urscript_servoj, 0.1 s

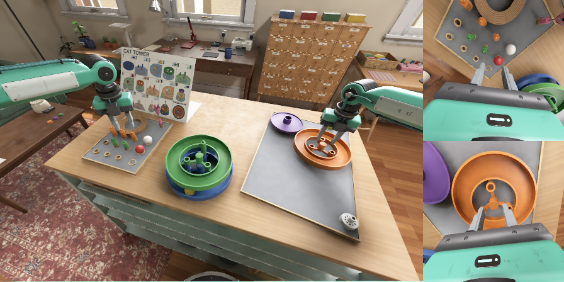R joints 95 61 -104 85 -87 80 -130, 628 -462 71, 1 1 -100, -44 -90 -2, 42. L joints 105 50 -108 93 99 -83 57, 629 322 142, 0 1 -100, 27 -96 -1, 39. Torso joints 627. Base. Camera 137 0 560, 70 0 -71, 0 -100 0
servoj([1.6547, 1.0700, -1.8073, 1.4894, -1.5103, 1.3957, -2.2742]) # right
rq_move(158) # right
servoj([1.8394, 0.8769, -1.8892, 1.6272, 1.7241, -1.4562, 0.9902]) # left
rq_move(164) # left
set_torso([0.627])
set_base([0.000, 0.000, 0.0000])

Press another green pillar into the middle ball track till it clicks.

servoj([1.8170, 0.9275, -1.9074, 1.5504, 1.7097, -1.4407, 0.9095]) # left
rq_move(162) # left
set_base([0.000, 0.000, 0.0001])
